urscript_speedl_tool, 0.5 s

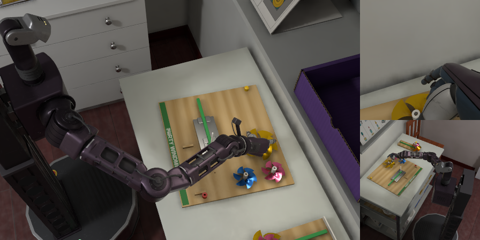R 276 1274 729, 25 68 69, 94 0 -34, 56, tips 12 -8 104, 13 86 104, 5 37 63, -9 34 56, -18 32 50. Base. Camera 1358, -1 85 53, 100 1 0

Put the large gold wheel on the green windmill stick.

speedl(in_tool([-0.022, 0.002, 0.031, 0.00, 0.00, 0.00]), a=5)
rq_move(198)
set_thumb([-0.001, 0.034, 0.001])
set_index([0.000, -0.033, 0.000])
set_middle([0.000, 0.000, 0.000])
set_ring([0.000, 0.000, 0.000])
set_little([0.000, 0.000, 0.000])
set_base([0.000, 0.000, 0.000])
